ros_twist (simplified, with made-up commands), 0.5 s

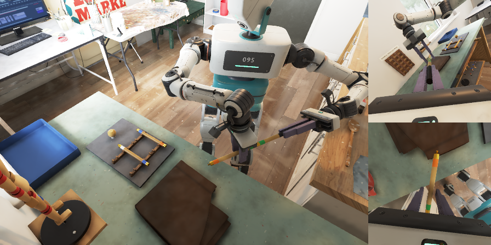R 529 -22 1003, -8 18 -98, -89 -45 -1, 40. L 443 137 1045, 45 -87 -19, -82 -32 -48, 14. Base. Camera 971 -147 1612, -68 -11 -73, -15 99 -1

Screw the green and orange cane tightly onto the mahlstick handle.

right_twist: {linear: {x: 0.001, y: 0.001, z: -0.001}, angular: {x: 0.13, y: -0.25, z: -0.05}}
right_gripper: {position: 0.040}
left_twist: {linear: {x: 0.000, y: 0.001, z: -0.001}, angular: {x: -0.94, y: 1.81, z: 0.39}}
left_gripper: {position: 0.000}
cmd_vel: {linear: {x: 0.000, y: 0.000}, angular: {z: 0.000}}
